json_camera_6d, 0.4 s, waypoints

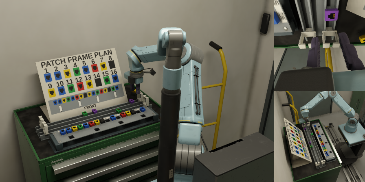R 2 1 1714, 3 88 48, -64 -35 68, 33. Base. Camera 886, 1 -89 -46
{"arm": {"position": [0.002, 0.001, 1.714], "rotation": [-0.766, 0.330, -0.552, -0.642, -0.352, 0.681], "gripper": 0.033}, "base": [0.000, 0.000, 0.000]}

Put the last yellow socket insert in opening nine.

{"arm": {"position": [0.006, -0.055, 1.813], "rotation": [-0.607, 0.461, -0.647, -0.793, -0.287, 0.538], "gripper": 0.033}, "base": [0.000, 0.000, 0.000]}
